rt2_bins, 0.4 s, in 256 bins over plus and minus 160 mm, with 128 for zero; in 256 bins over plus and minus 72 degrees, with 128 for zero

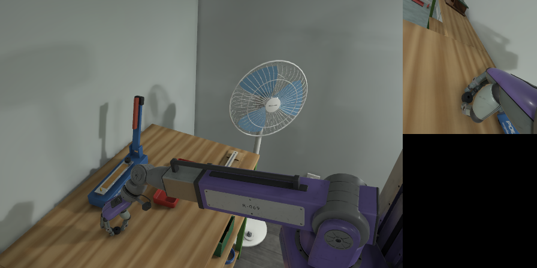R 679 -152 17, 0 0 -100, 90 44 0, 21, tips 15 29 121, 24 65 123, 6 64 122, -8 29 65, -17 31 57. Base. Camera 385 493 860, 3 -83 -56, -100 -6 4

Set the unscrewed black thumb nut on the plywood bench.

0 128 128 128 128 128 128 169 128 122 128 128 133 128 128 134 128 128 128 131 127 128 129 128 128 128
